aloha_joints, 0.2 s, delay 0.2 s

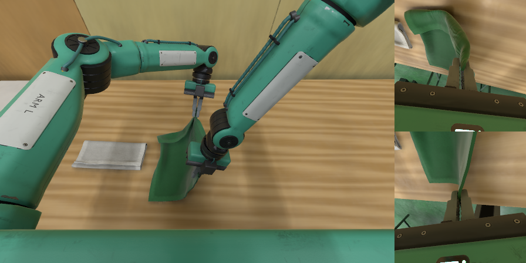R joints 130 1 -144 130 113 -9 90, 355 2 935, -10 33 -94, 0 -94 -33, 4. L joints 94 2 -114 57 124 -98 49, 604 4 940, -49 15 -86, -7 -99 -13, 4. Torso joints 652. Base. Head 0 52. Camera 131 -1 1435, 61 0 -79, 0 -100 0
[1.635, 0.026, -1.989, 1.002, 2.158, -1.704, 0.852, 0.04, 2.266, 0.017, -2.506, 2.271, 1.972, -0.150, 1.566, 0.04, 0.652, 0.000, 0.000, 0.000, -0.001, 0.907]

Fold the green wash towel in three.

[1.586, -0.054, -2.000, 0.929, 2.122, -1.658, 0.854, 0.00, 2.132, 0.157, -2.549, 2.298, 1.389, -0.198, 1.974, 0.06, 0.651, 0.000, 0.000, 0.000, -0.003, 0.907]
